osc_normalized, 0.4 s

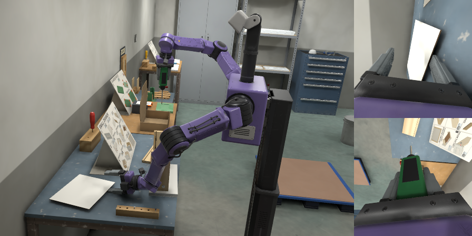R 503 -286 450, 10 -21 -97, 91 43 0, 46. L 612 244 53, 98 -10 -20, -20 2 -98, 81. Base. Camera 101 1570 878, 15 -93 -33, -98 -19 7

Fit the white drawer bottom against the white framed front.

[0.000, 0.000, 0.000, 0.000, 0.000, 0.000, 0.23, 0.022, -0.003, -0.001, 0.017, 0.001, 0.003, -0.16, 0.000, 0.000, 0.000]
